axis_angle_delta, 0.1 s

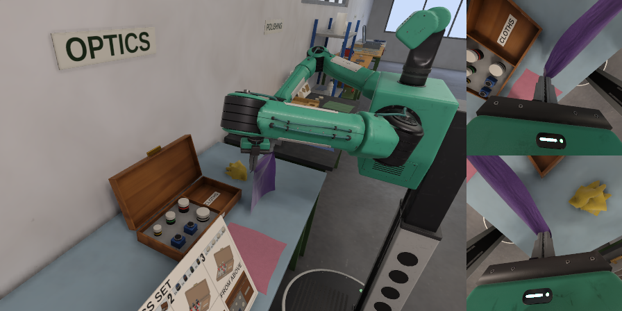R 506 -79 239, 1 1 -100, 88 -47 0, 1. L 509 112 239, 0 0 -100, -88 -48 0, 2. Base. Camera 155 1039 829, 38 -79 -48, -88 -46 6

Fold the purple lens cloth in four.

right position: 0.0 0.0 0.0; gripper: 0.0
left position: 0.0 0.0 0.0; gripper: 0.0
base: 0.0 0.0 0.0
